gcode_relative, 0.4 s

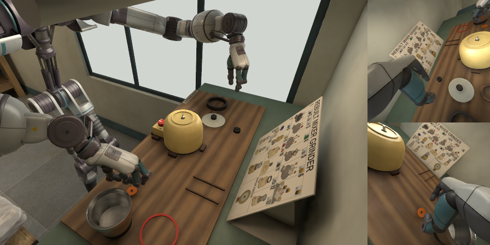R 670 -259 77, 0 0 -100, 93 36 0, 26, tips 24 26 133, 25 91 135, 9 54 93. L 805 307 195, -1 0 -100, -72 70 1, 25, tips 21 -26 153, 22 -89 155, 9 -54 92. Base. Camera 1026 -507 629, -40 67 -62, 87 50 -2

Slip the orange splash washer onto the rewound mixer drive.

T1 G91 G1 X0.7 Y0.3 Z-41.5 A0.0 B0.0 C0.0 S26.7
T2 G91 G1 X0.0 Y0.0 Z0.0 A0.0 B0.0 C0.0 S24.6
